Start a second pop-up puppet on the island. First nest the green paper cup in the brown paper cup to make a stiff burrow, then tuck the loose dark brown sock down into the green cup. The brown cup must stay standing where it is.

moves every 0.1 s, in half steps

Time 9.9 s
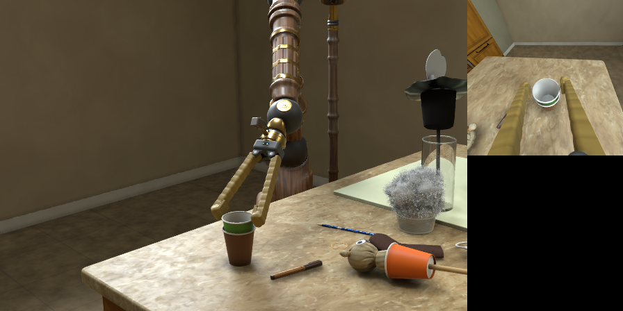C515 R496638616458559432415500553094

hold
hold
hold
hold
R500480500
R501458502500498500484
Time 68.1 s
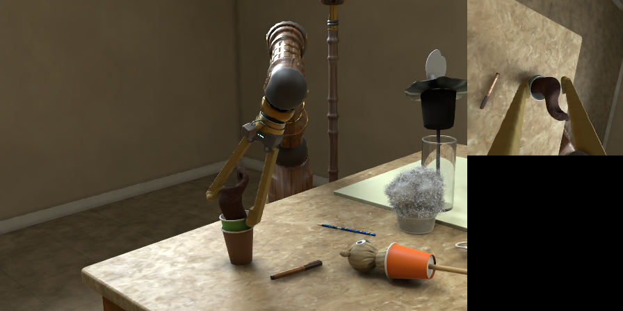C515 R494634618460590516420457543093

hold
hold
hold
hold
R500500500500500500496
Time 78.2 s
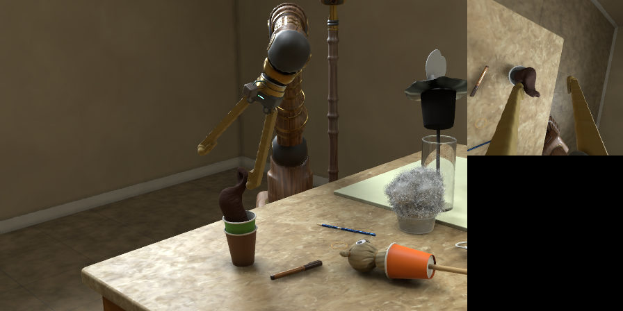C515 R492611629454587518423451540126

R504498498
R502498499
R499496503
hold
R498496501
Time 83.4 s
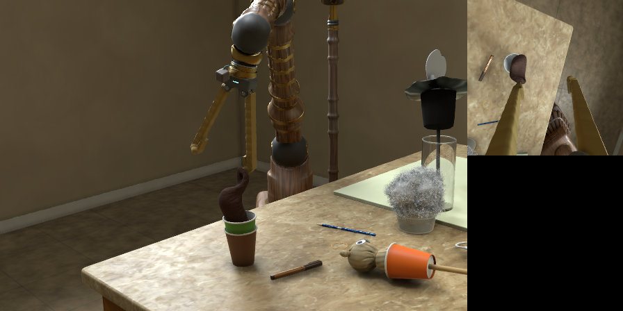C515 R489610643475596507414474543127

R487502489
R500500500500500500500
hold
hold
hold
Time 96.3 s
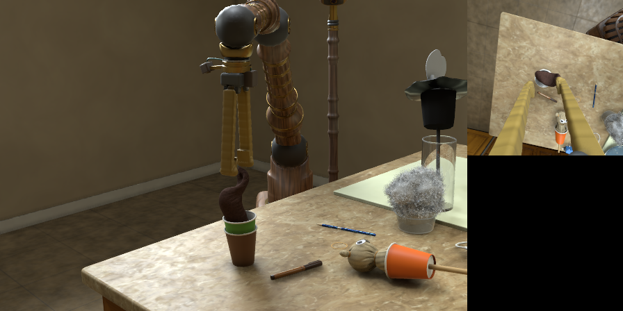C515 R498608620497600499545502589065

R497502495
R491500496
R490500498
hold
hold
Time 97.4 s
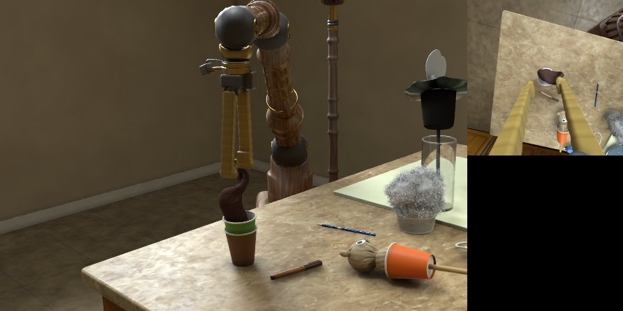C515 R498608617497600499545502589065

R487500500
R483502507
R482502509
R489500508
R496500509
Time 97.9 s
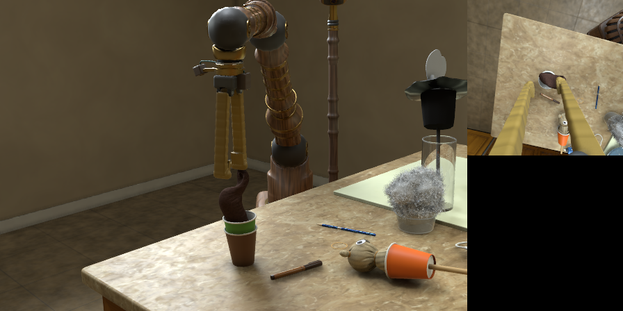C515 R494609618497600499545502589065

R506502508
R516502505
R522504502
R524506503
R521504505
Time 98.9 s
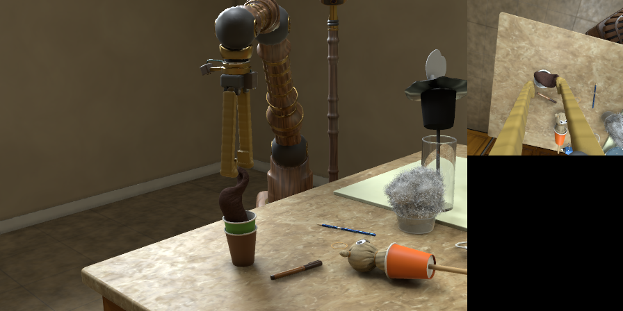C515 R498609621497600499545502589065

R483502502
R491500496
R499502489
R505504484
R508504485
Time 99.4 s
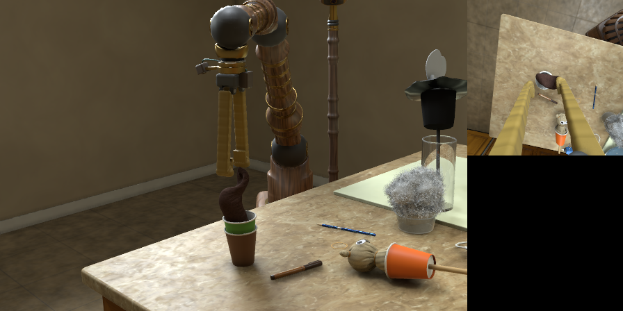C515 R496608620497600500545501589065

hold
hold
hold
hold
R496504500
R485502501
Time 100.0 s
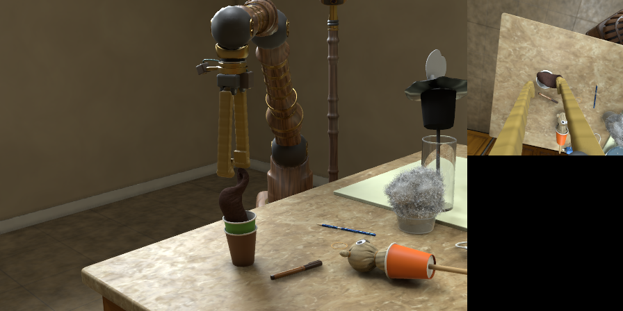C515 R496608619497600500545501589065

R481502499
R487500498
R501500493
R513500491
R521502489
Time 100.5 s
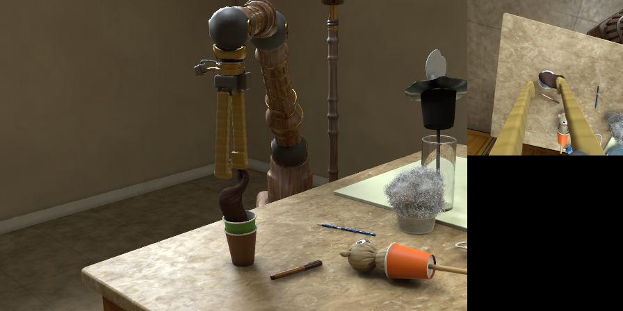C515 R495608618497600499545502589065

R524500490
R521502493
R512502501
R499502507
R488502515
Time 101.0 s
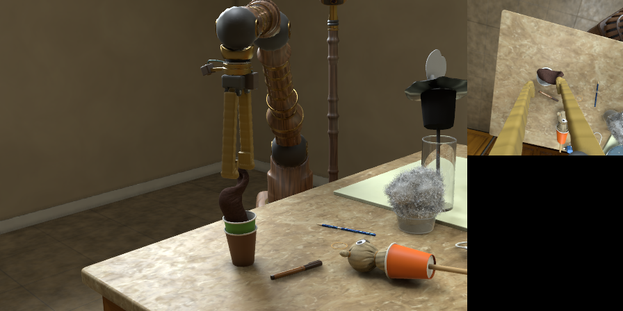C515 R498608617497600499545502589065

R481502519
R477504521
R484504517
R492502511
R505502504
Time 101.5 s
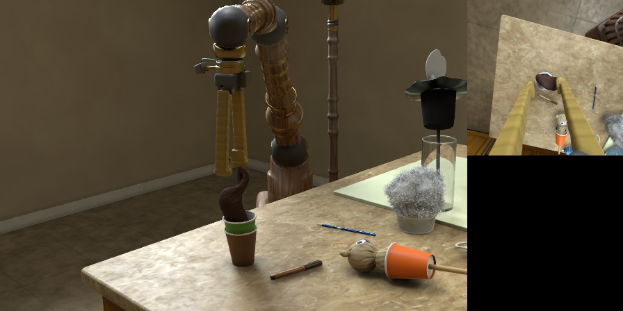C515 R495608622497600500545502589065

R514502497
R522502491
R523502488
R517502489
R507500492
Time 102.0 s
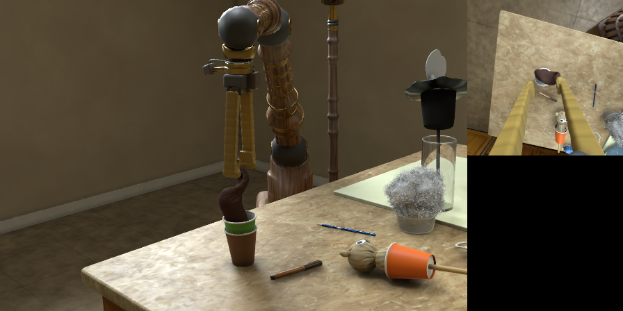C515 R500609619497600499545502589065

R494500497
R481500499
R479500499
R488504499
hold
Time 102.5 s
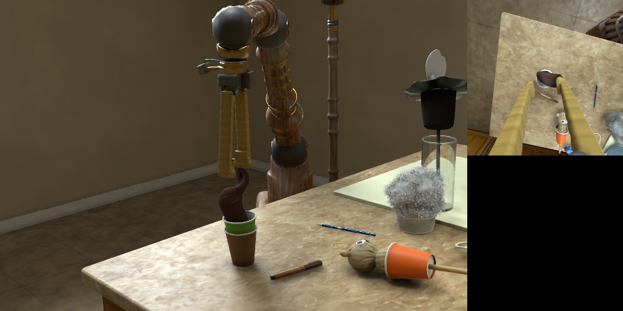C515 R497608619497600500545501589065

R500504500
hold
R501504497
R504502491
R504502487
R501500488
R495500494
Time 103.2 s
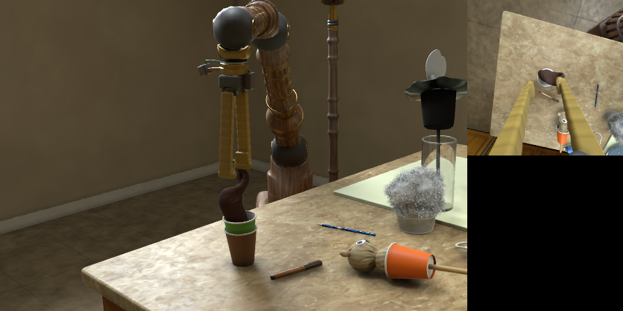C515 R497608617497600500545502589065

R490500498
R490500503
R491500505
R493500508
R498502510
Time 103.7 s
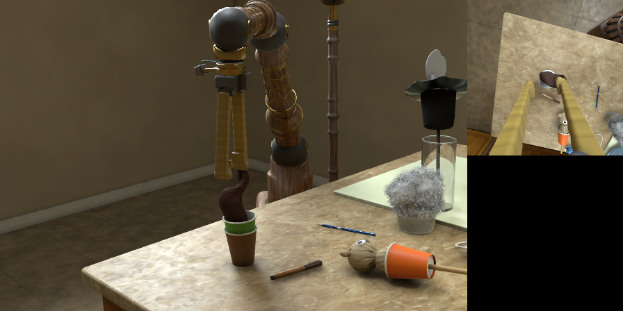C515 R495609617497600499545502589065

R505500509
R513500507
R517502507
R517504507
R514504506
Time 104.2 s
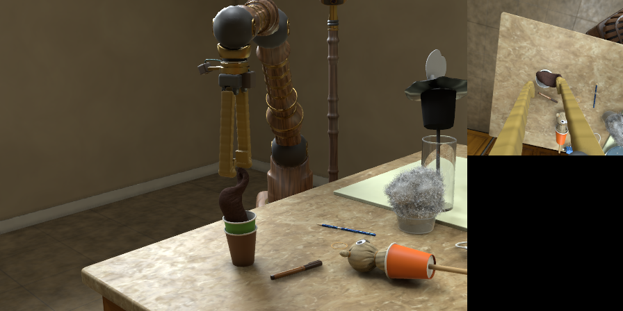C515 R498608620497600500545502589065

R508502507
R502500508
R496500509
R492502506
R488500504
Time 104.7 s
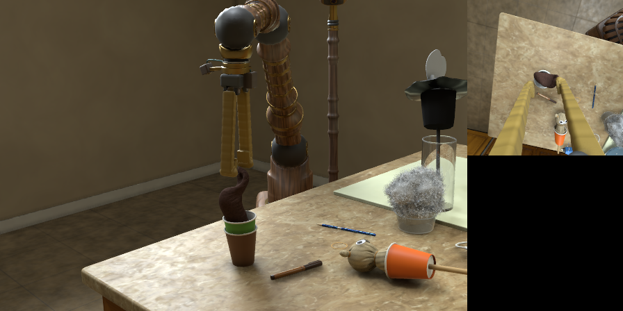C515 R498609622497600499545502589065

R488500499
R493500495
R497502490
R502504486
R504504487
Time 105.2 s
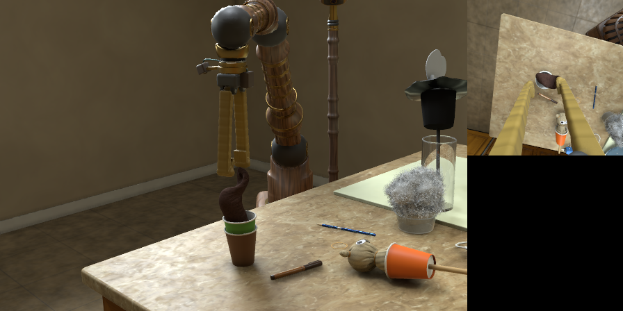C515 R496608620497600500545502589065

hold
hold
hold
hold
R494504501
R481504503
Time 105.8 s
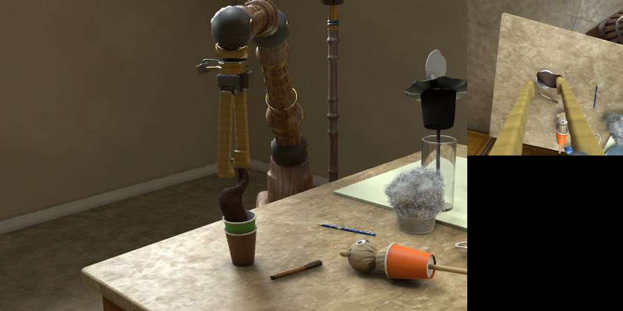C515 R496608619497600500545501589065

R479502502
R488502499
R502502495
R515500490
R523500488
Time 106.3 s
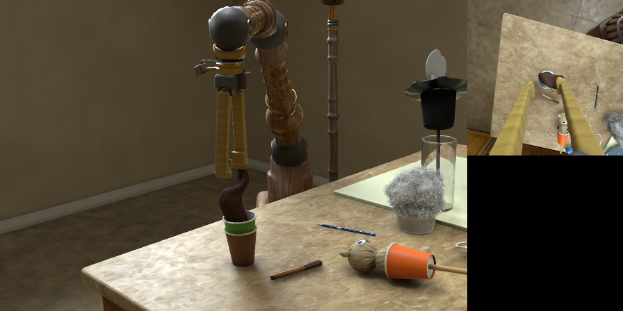C515 R495608618497600499545502589065

R526500489
R521502493
R513502500
R499502507
R484502513
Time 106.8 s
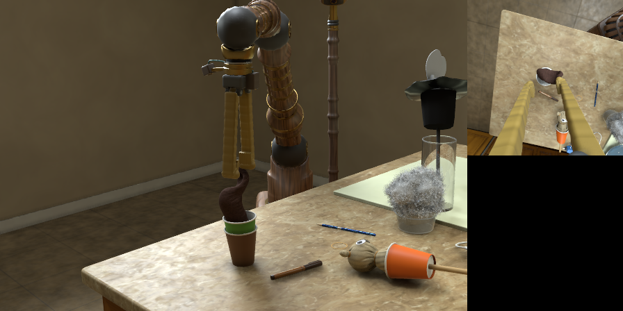C515 R499608618497600499545502589065

R475502517
R474504520
R482502516
R491502509
R504502503
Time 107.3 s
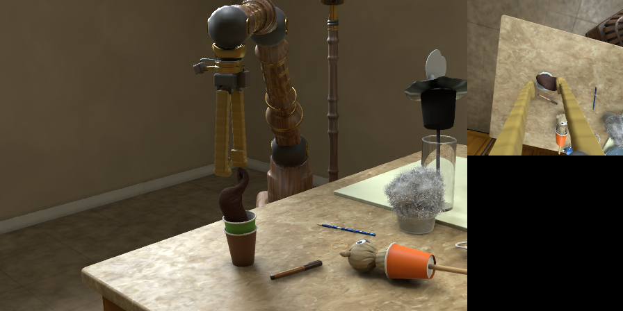C515 R494608621497600500545502589065

R516502496
R524502490
R525502487
R519502488
R509502491
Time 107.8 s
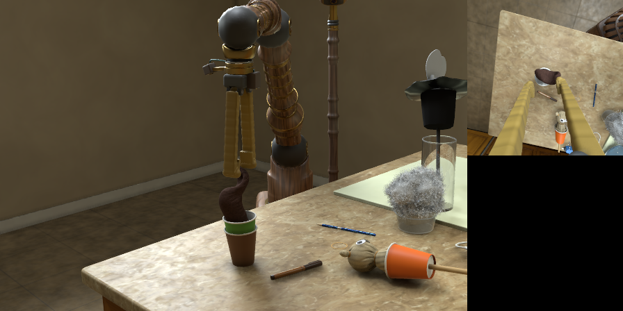C515 R500609619497600500545502589065

R494500497
R479500504
R478500505
hold
R497504499
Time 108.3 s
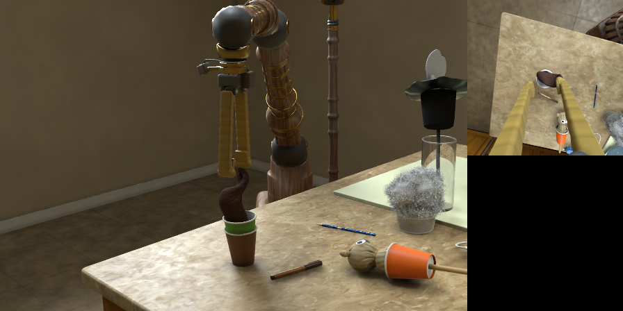C515 R497608619497600500545502589065

hold
hold
R504486500499500503460
R511474499501498506460
R528486492505496513460
R543506487511496521500
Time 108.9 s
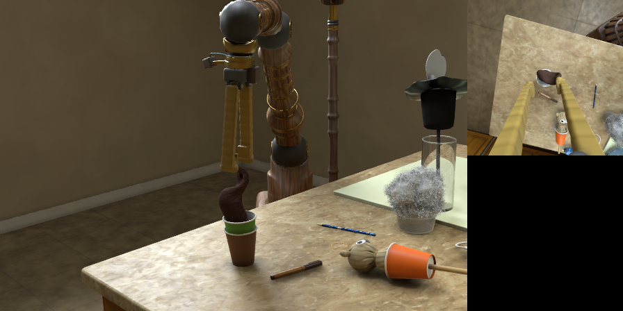C515 R500605618493600501544503590065

R553520486514496527500
R555524485515496528460
R548524488515496528460
R536530490516496526467
R519534497513498525500
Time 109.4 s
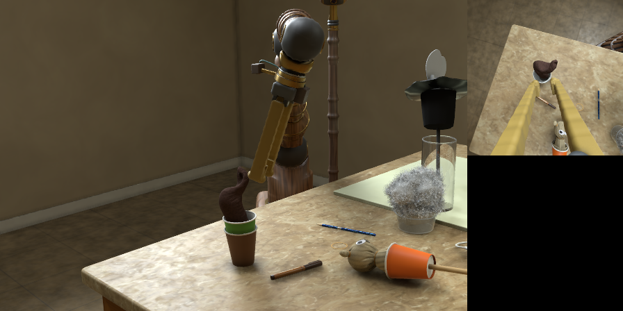C515 R512611615470595511540502591033

R504540503513500525500
R497540504511500526500
R495542503510500524500
R494540505512500523500
R492536506511500521500
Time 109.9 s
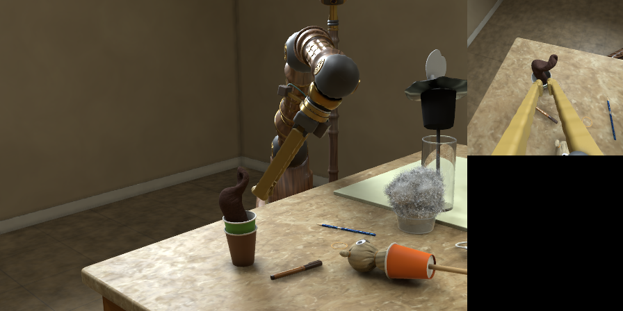C515 R512623616448583522540501592013

R497528504507500517500
R499518503504500512500
R498508501503500505500
R498502501
hold
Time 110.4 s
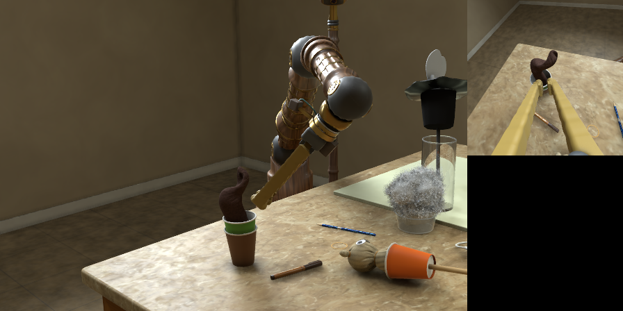C515 R511627616441577525539501592013

hold
hold
R496496502
R493494504
R491492505
R491492505
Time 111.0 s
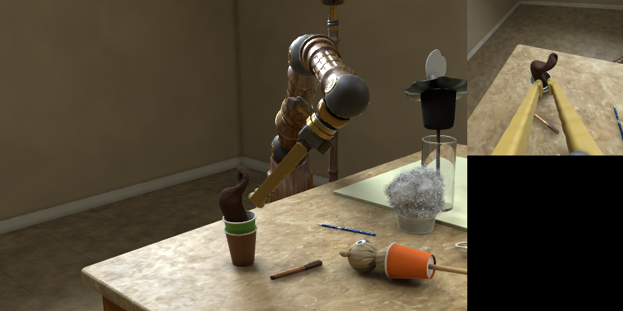C515 R510626617441577525539501592013

R491492505
R491492505
R493492504
R492494502
R490494503
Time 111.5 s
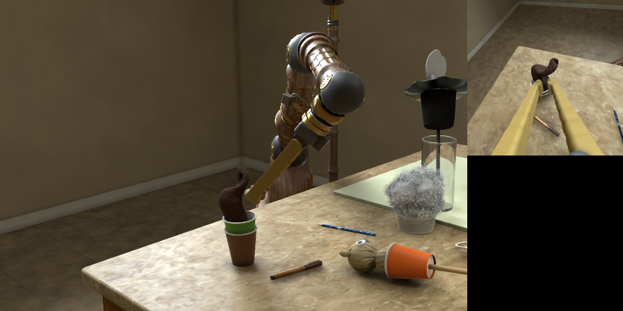C515 R507624618441577525540501592013

R491494505
R493492504
R493492504
R493494504
hold
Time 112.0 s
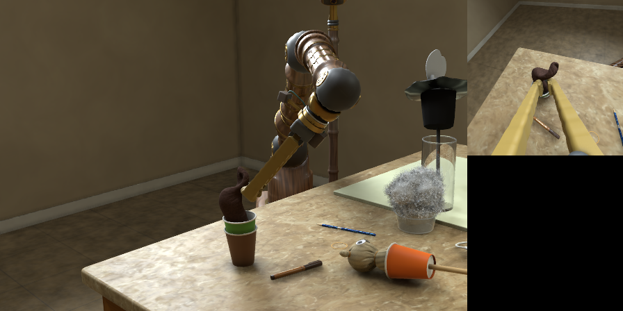C515 R506623619441577525540501592013

hold
R496496502
R495494503
R493492504
R489488506
R487486505
R500500500500500500500
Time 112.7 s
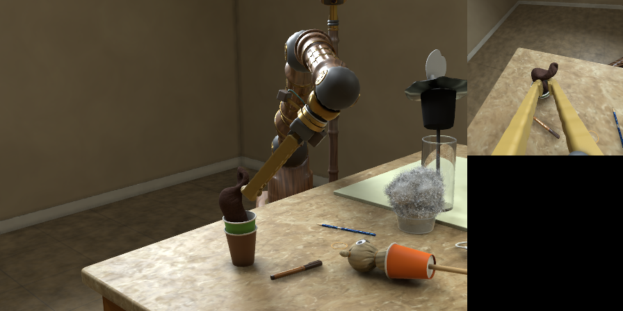C515 R506623619442577525540501592014

hold
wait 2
R498498501
hold
R499500498
R511506490499498498500
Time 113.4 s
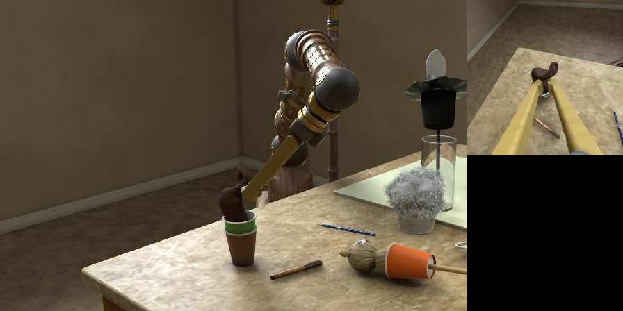C515 R506623619441577525540501592013

R526514480499498494500
R535522473498500492500
R534532471497500490500
R529544474
R519556476498500496500
